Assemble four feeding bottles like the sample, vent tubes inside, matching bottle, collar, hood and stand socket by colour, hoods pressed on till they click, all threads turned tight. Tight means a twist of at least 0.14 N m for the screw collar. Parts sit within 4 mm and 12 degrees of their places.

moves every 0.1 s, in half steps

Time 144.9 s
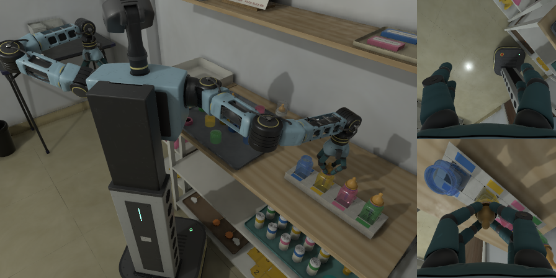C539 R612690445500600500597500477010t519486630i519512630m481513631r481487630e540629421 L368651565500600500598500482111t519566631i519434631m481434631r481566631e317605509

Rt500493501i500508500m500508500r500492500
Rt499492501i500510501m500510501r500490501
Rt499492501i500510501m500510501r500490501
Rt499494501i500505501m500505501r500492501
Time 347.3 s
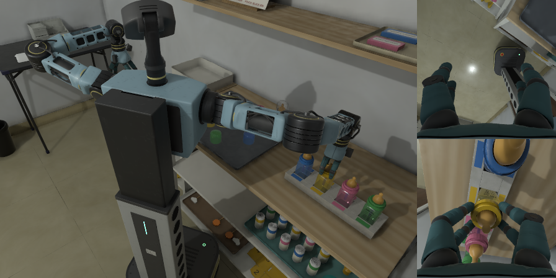C539 R612692444500600500566500575039t518473631i519528631m481527631r481472631e558611397 L401651559500600500593500464111t519566631i519434631m481434631r481566631e341607512

R498500499500630500500
R500500500500630500500
R501500498500628500500
R501500498500628500500e501494503
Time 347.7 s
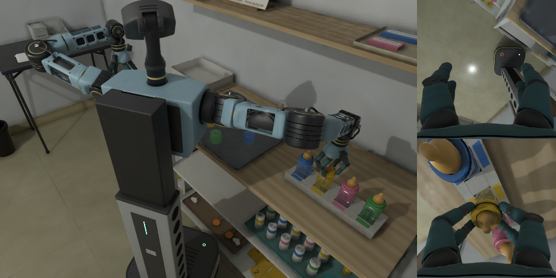C539 R612692444500600500600500508039t518473631i519528631m481527631r481472631e558609398 L401651559500600500593500464111t519566631i519434631m481434631r481566631e341607512

R499500497500628500500
R499500497500630500500
R499500497498630499500
R498500499498630499500
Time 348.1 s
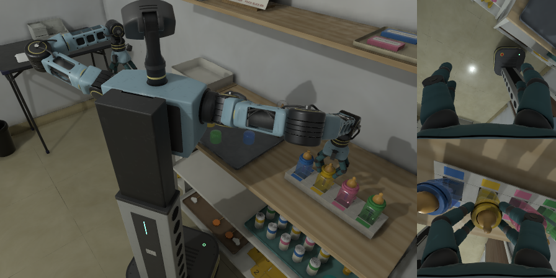C539 R612692444500600500577500436039t518473631i519528631m481527631r481472631e558608399 L401651559500600500593500464111t519566631i519434631m481434631r481566631e341607512

R498500499500630500500
R498500499500628500500e501492504
R499500497500628500500
R499500497498626499500
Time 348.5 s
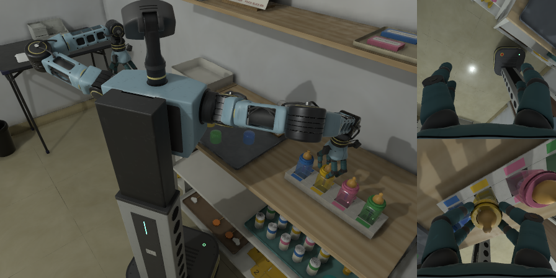C539 R612692444500600500511500401039t518473631i519528631m481527631r481472631e559606400 L401651559500600500593500464111t519566631i519434631m481434631r481566631e341607513

R499500497498612499500
R498500499500592500500
R498500499500558500500
hold
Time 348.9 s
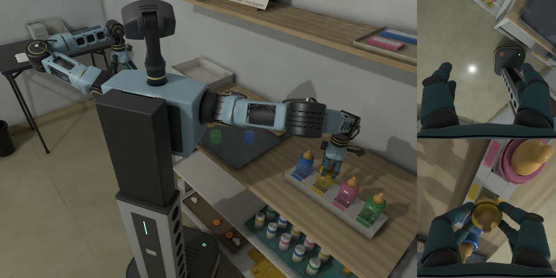C539 R612692444500600500462500408039t518473631i519528631m481527631r481472631e559604401 L401651559500600500593500464111t519566631i519434631m481434631r481566631e341607512

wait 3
Rt500507499i501488497m501488497r501512497
Rt500499500i500499500m500501500r500499500
Rt500498500i500502500m500502500r500498500
Rt500496500i500504500m500504500r500496500
Rt500494500i500506500m500506500r500495500
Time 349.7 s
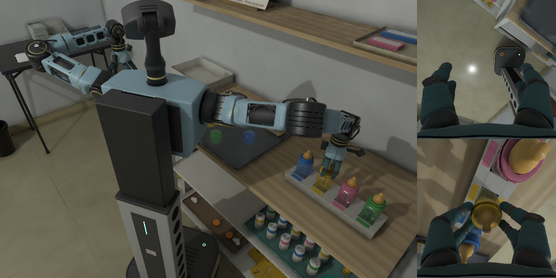C539 R612692444500600500460500408044t519470631i519530631m481530631r481469631e559603401 L401651559500600500593500464111t519566631i519434631m481434631r481566631e341607513

Rt500494500i500506500m500506500r500494500
Rt500496500i500504500m500504500r500497500
Rt500499500
R501498498500488500500
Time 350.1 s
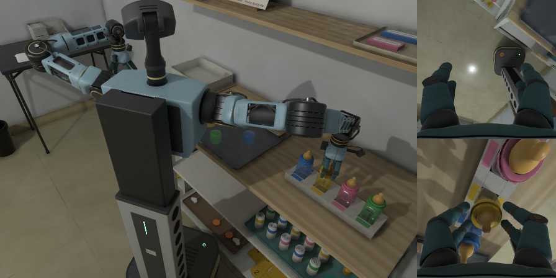C539 R612692444500600500461500408054t519465631i519535631m481535631r481465631e559603401 L401651559500600500593500464111t519566631i519434631m481434631r481566631e341607513

R501498498501464498500
R500498500501432498500
R498500499500402500500
R498500499500384500500e499518491
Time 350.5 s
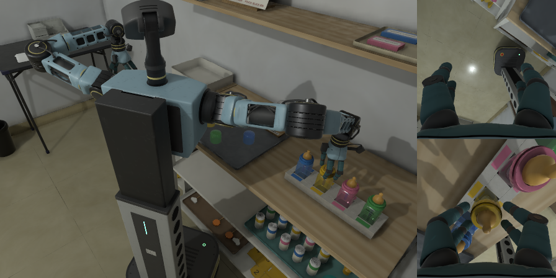C539 R612692444500600500493500400054t519465631i519535631m481535631r481465631e559604401 L401651559500600500593500464111t519566631i519434631m481434631r481566631e341607513

R498500499500376500500
R498498499500374500500
R498498499500372500500
R498498499500372500500
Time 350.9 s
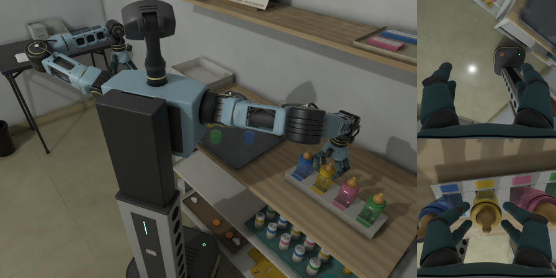C539 R612692444500600500562500422054t519465631i519535631m481535631r481465631e558607399 L401651559500600500593500464111t519566631i519434631m481434631r481566631e341607512

R498498499500372500500
R499498497500372500500
R501500498500372500500e500516494
R500500500500372500500
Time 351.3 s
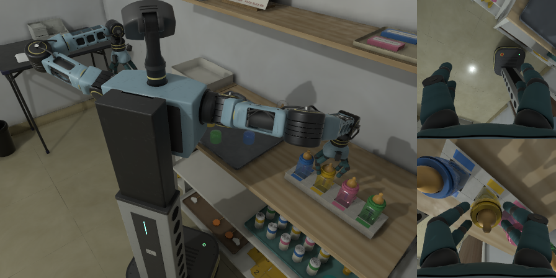C539 R612692444500600500599500486054t519465631i519535631m481535631r481465631e558608398 L401651559500600500593500464111t519566631i519434631m481434631r481566631e341607513

R500500500500374500500
R498498499500374500500
R498498499500374500500
R498498499500372500500
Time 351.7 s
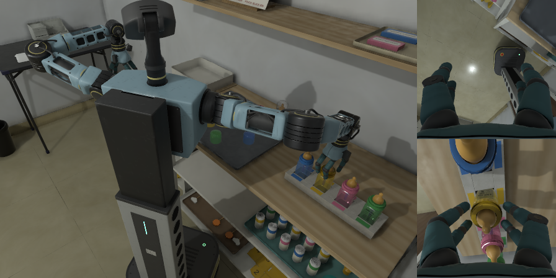C539 R612692444500600500582500558054t519465631i519535631m481535631r481465631e558610397 L401651559500600500593500464111t519566631i519434631m481434631r481566631e341607512

R498498499500372500500e499514496
R498498499500372500500
R498500499500372500500
R499500497500382500500
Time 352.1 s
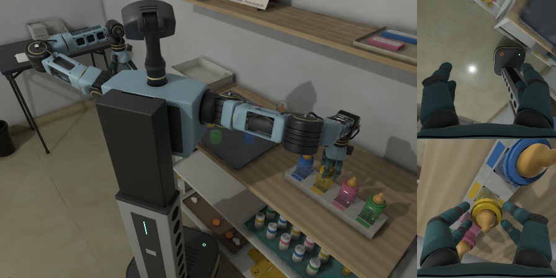C539 R612692444500600500519500598054t519465631i519535631m481535631r481465631e557612396 L401651559500600500593500464111t519566631i519434631m481434631r481566631e341607513

R501500498500398500500
R500498500500426500500
R500498500500458500500
hold
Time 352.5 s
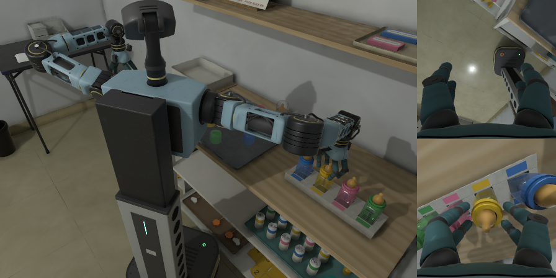C539 R612692444500600500470500595054t519465631i519535631m481535631r481465631e558613396 L401651559500600500593500464111t519566631i519434631m481434631r481566631e341607513

hold
Rt500505500i500495500m500495500r500505500
hold
Rt500505500i500495500r500505500
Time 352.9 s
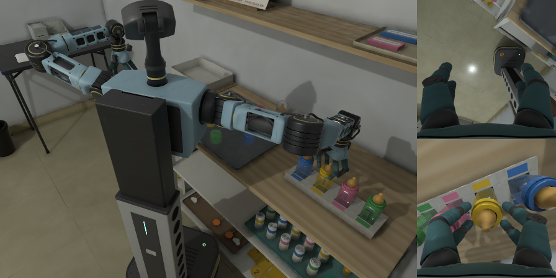C539 R612692444500600500468500595048t519468631i519533631m481532631r481467631e558613396 L401651559500600500593500464111t519566631i519434631m481434631r481566631e341607513

Rt500505500i500495500m500495500r500505500
Rt500505500i500495500r500505500
Rt500499500i500500501m500501500r500505500
Rt500499500i500501500m500501500r500505500
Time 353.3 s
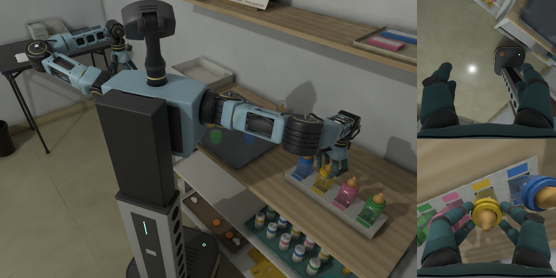C539 R612692444500600500469500595045t519470631i519531631m481531631r481472631e558613396 L401651559500600500593500464111t519566631i519434631m481434631r481566631e341607513

Rt500506499i500491499m500491499r500507499
R498500499t500513497i500481495m500482496r500516496
Rt500517495i500474492m500475493r500523492
R498500499500514500500r500523492
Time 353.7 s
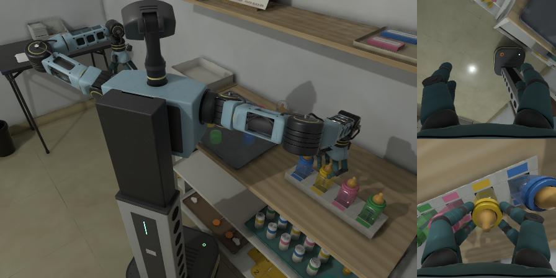C539 R612692444500600500469500595040t519473631i519529631m481528631r481474631e558613396 L401651559500600500593500464111t519566631i519434631m481434631r481566631e341607513

R498500499500538500500
R498500499500568500500e500498500
R498500499500596500500
R498500499500616500500
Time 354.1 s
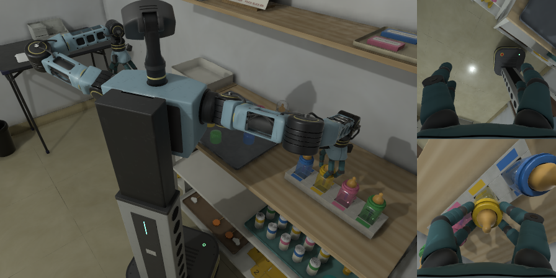C539 R612692444500600500510500599040t519473630i519529631m481528631r481474631e558612396 L401651559500600500593500464111t519566631i519434631m481434631r481566631e341607512

R498500499500624500500
R498500499500628500500e501496503
R498500499500628500500
R500500500500628500500
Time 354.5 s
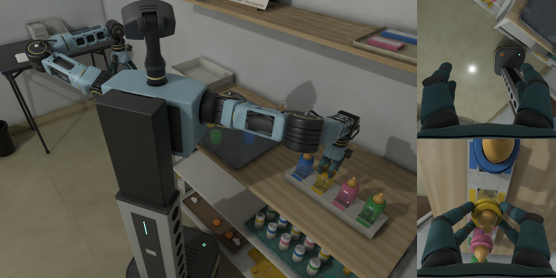C539 R612692444500600500576500565040t519473630i519529631m481528631r481474631e558611397 L401651559500600500593500464111t519566631i519434631m481434631r481566631e341607513

R501500498500628500500
R500500500500628500500
R498500499500628500500
R498502499500628500500e501494503
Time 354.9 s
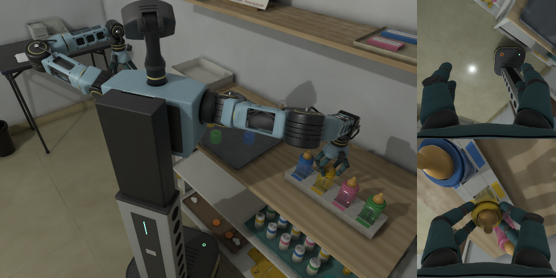C539 R612692444500600500600500495040t519473630i519529631m481528631r481474631e558609398 L401651559500600500593500464111t519566631i519434631m481434631r481566631e341607513

R499500497500628500500
R501500498500628500500
R501500498500626500500
R500500500501626498500
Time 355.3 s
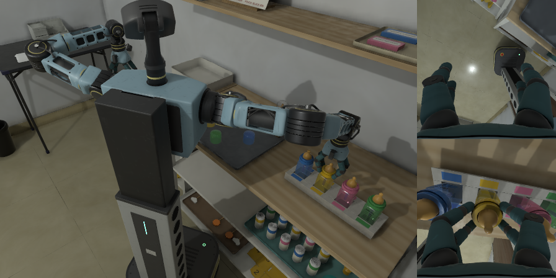C539 R612692444499600500569500428040t519473630i519529631m481528631r481474631e559608399 L401652559500600500593500464111t519566631i519434631m481434631r481566631e341607513

R500500500501628498500
R499500497501628498500e499492504
R499502497500628500500
R499500497500618500500
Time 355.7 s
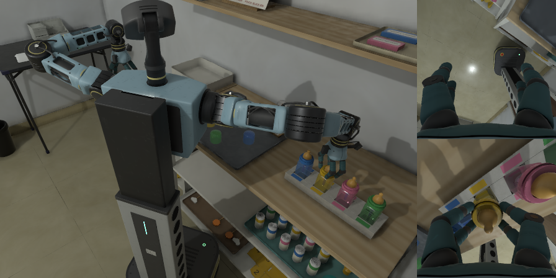C539 R612692444500600500501500400040t519473630i519529631m481528631r481474631e559606400 L401652559500600500593500464111t519566631i519434631m481434631r481566631e341607513

R501500498500602500500
R500500500500574500500
R501500498500542500500
hold
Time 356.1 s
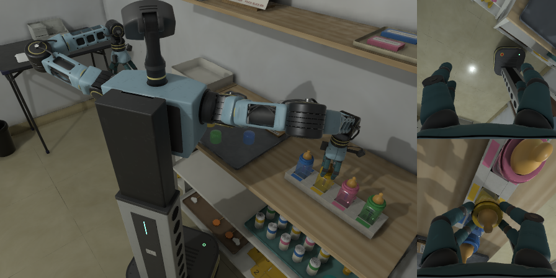C539 R612692444499600500461500408040t519473630i519529631m481528631r481474631e559604401 L401651559500600500593500464111t519566631i519434631m481434631r481566631e341607512

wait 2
R498500499
hold
Rt500507498i500488497m500488497r500511497
Rt500499500i500499500m500501500r500500499
Rt500498500i500502500m500502500r500498500
Rt500496500i500504500m500504500r500496500
Rt500494500i500506500m500506500r500493500
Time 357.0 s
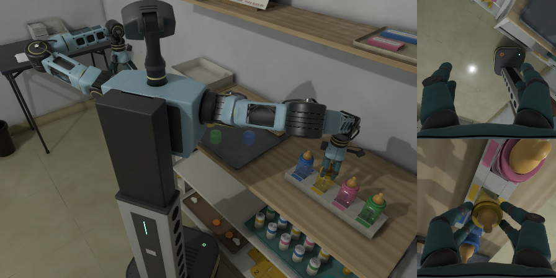C539 R612692444500600500460500408045t519470630i519531631m481531631r481472630e559604401 L401651559500600500593500464111t519566631i519434631m481434631r481566631e341607513

Rt500494500i500506500m500506500r500492500
Rt500497500i500503500m500503500
Rr500497501
R498498499500486500500i500499500
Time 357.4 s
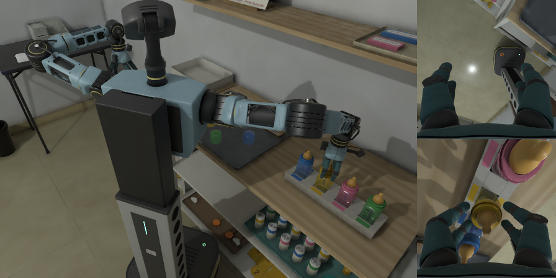C539 R612692444500600500460500408055t519465630i519536631m481535631r481465631e559604401 L401651559500600500593500464111t519566631i519434631m481434631r481566631e341607513

R498498499500460500500
R499498497500426500500t499500501r500501500
R501500498501394498500
R501500498501374498500
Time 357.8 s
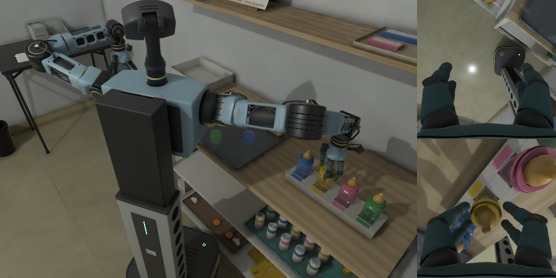C539 R612692444500600500495500400054t518465631i519535631m481535631r481465631e559605400 L401651559500600500593500464111t519566631i519434631m481434631r481566631e341607513

R498500499500366500500
R498498499500364500500e499518491
R498498499500364500500
R498498499500362500500
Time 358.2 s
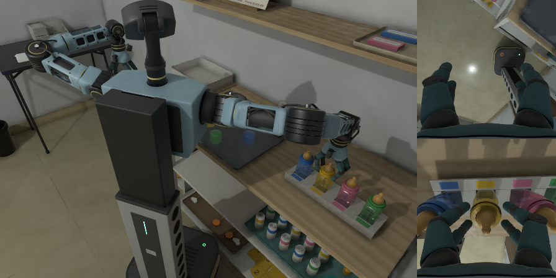C539 R612692444500600500568500427054t518465631i519535631m481535631r481465631e558607399 L401651559500600500593500464111t519566631i519434631m481434631r481566631e341607513

R498498499500362500500
R498500499500362500500
R500500500500362500500
R500500500500362500500e500516494
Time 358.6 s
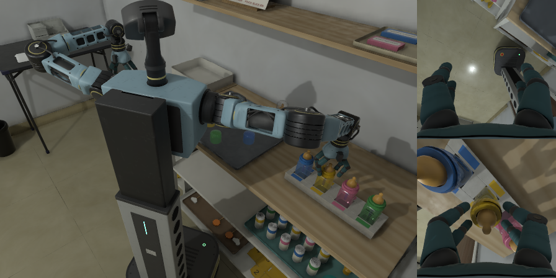C539 R612692444500600500600500500054t518465631i519535631m481535631r481465631e558609398 L401651559500600500593500464111t519566631i519434631m481434631r481566631e341607513

R498498499500364500500
R498498499500364500500
R498498499500364500500
R499500497500362500500
